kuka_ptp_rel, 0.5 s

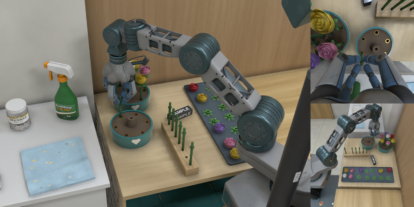R joints -25 -18 46 55 -1 79 -93, 575 413 144, 0 0 -100, -73 68 0, 19, tips 0 -19 158, 19 0 158, 0 19 157, -19 0 157. Torso joints 534. Base. Camera -561 643 1059, 74 -24 -63, -29 -96 2

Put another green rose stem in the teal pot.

PTP_REL {A1 2.39, A2 -3.43, A3 -9.77, A4 8.82, A5 0.01, A6 0.95, A7 1.03}
GRIP(19.1)
